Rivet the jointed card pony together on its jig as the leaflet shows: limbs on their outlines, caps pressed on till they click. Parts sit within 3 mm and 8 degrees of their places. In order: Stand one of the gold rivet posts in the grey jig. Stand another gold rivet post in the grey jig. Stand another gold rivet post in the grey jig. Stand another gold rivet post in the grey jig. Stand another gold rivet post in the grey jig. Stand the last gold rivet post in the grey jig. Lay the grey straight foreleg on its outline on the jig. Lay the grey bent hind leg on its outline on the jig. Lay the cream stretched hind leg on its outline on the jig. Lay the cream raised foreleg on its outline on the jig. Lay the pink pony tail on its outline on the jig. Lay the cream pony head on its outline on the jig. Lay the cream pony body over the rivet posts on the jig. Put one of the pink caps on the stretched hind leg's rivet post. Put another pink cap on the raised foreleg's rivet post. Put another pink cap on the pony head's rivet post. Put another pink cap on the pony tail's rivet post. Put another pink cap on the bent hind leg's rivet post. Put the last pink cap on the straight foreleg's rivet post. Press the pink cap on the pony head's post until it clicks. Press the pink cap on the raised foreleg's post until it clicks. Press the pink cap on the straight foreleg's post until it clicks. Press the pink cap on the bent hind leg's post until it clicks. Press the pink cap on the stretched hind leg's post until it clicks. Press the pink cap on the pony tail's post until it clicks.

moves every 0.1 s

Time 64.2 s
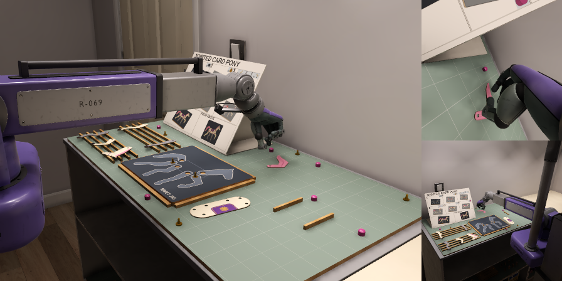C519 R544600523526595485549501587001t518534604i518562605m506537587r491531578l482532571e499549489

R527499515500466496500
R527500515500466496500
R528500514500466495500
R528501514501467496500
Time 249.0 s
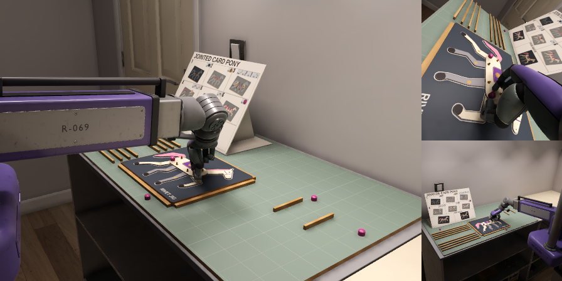C519 R491607489500600500481500598005t518529603i518566604m507532573r493528567l483531558e481554446

Rm500502511r499502508l500501509
R500496499i500500501m499502509r499502507l500500506
R500492499t499500501m499502507r499502505l499501505
R500487499m500501503r500501503l499501504
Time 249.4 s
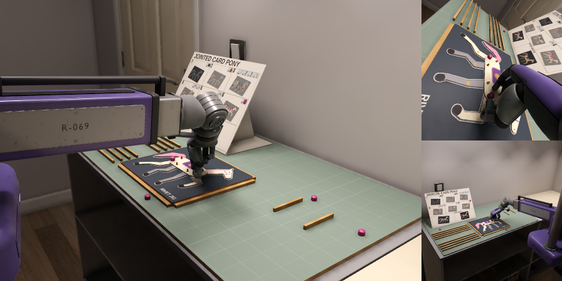C519 R491605489500600500481500598006t518529604i518566605m506535584r491530575l482531566e481553446

R502483497m500501503r500501503
R512482490500501500500m500501502l500501504
R525485480500503500500
R540490469500504500500m500501501
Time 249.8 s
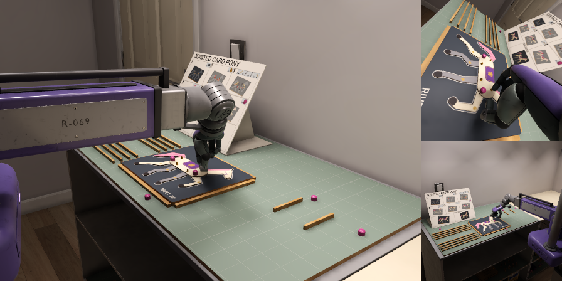C519 R497599485500600500483500599007t517529604i518566606m506536586r492531578l482532570e484548444

R551494461500505500500
R557498457500506500500
R559499456500506500500
R559500455499506499500
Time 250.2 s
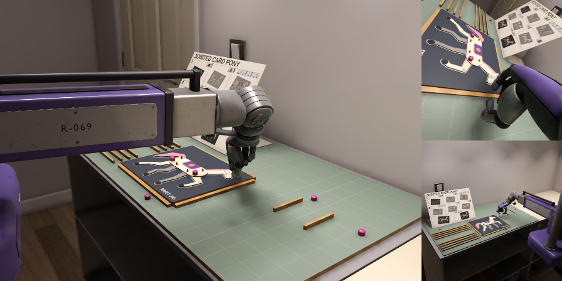C519 R518599470499600501490499599007t517529604i518566605m506536587r492531578l482532570e501547432

R559499455499506499500
R559499454499507499500
R560499454500507500500
R560500454500506500500
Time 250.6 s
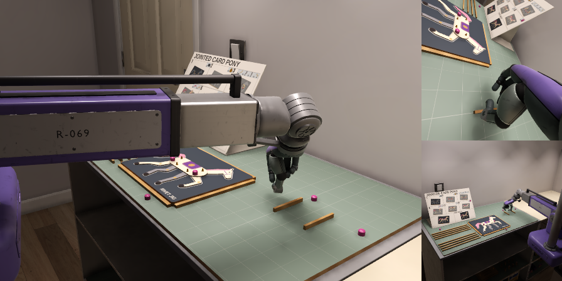C519 R540599453499600501498499600007t517529604i518566605m506536587r492531578l482532570e519547419

R560499455499506499500
R559499455499506499500
R558500456499507499500
R556504457500506499500
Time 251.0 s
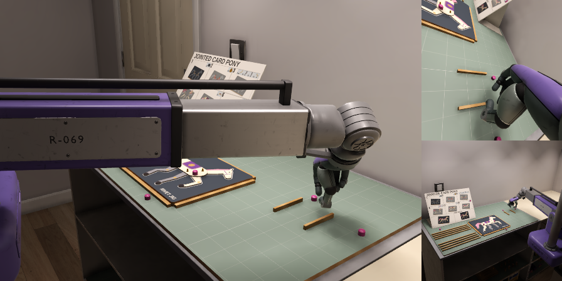C519 R563599437499600500506500600007t517529604i518566605m506536587r492531578l482532570e538547406

R552508460500506499500
R541511468
R529511477499503500500
R515507488
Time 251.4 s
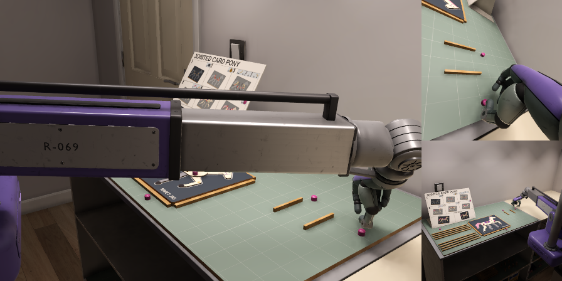C519 R578603426499600500511500599007t517529604i518566605m506536587r492531578l482532570e553551395

R505503495
R500500499500501499500
hold
hold
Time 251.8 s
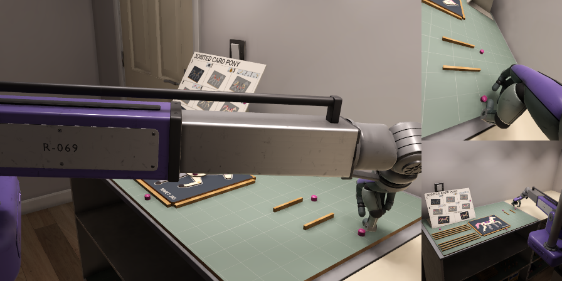C519 R579604425500600500512500599007t517529604i518566605m506536587r492531578l482532570e554552394

hold
R499509500
R499519499
R499522499
R499517499
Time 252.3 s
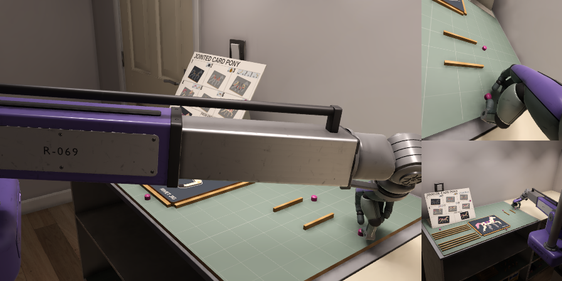C519 R578609425500600500512500599007t517529604i518566605m506536587r492531578l482532570e554556394

R499509500
hold
hold
Rt500504500i500497500
